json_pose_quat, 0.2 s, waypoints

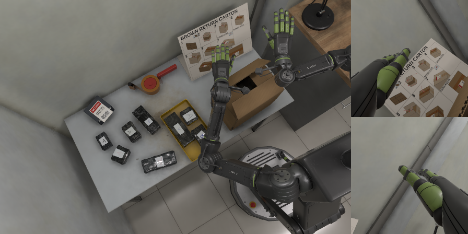R 608 -98 435, 77 -35 -53, 48 -22 85, 39, tips 71 92 80, 25 141 100, 4 152 103, -17 145 97, -40 123 85. L 609 133 309, 40 -24 -89, -77 44 -46, 29, tips 56 -104 75, 26 -141 100, 5 -154 102, -18 -145 97, -40 -123 86. Base. Camera 153 531 1482, 28 -7 -96, -44 -89 -6
{"right": {"position": [0.608, -0.098, 0.435], "rotation": [0.409, 0.736, 0.470, 0.264], "gripper": 0.039, "thumb": [0.071, 0.092, 0.080], "index": [0.025, 0.141, 0.100], "middle": [0.004, 0.152, 0.103], "ring": [-0.017, 0.145, 0.097], "little": [-0.040, 0.123, 0.085]}, "left": {"position": [0.609, 0.133, 0.309], "rotation": [0.115, -0.486, 0.840, -0.210], "gripper": 0.029, "thumb": [0.056, -0.104, 0.075], "index": [0.026, -0.141, 0.100], "middle": [0.005, -0.154, 0.102], "ring": [-0.018, -0.145, 0.097], "little": [-0.040, -0.123, 0.086]}, "base": [0.000, 0.000, 0.000]}

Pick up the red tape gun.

{"right": {"position": [0.609, -0.097, 0.435], "gripper": 0.096, "thumb": [0.055, -0.006, 0.118], "index": [0.021, 0.132, 0.107], "middle": [0.004, 0.132, 0.108], "ring": [-0.013, 0.135, 0.103], "little": [-0.033, 0.125, 0.084]}, "left": {"gripper": 0.028, "index": [0.027, -0.144, 0.096], "middle": [0.004, -0.153, 0.102], "little": [-0.039, -0.122, 0.086]}}
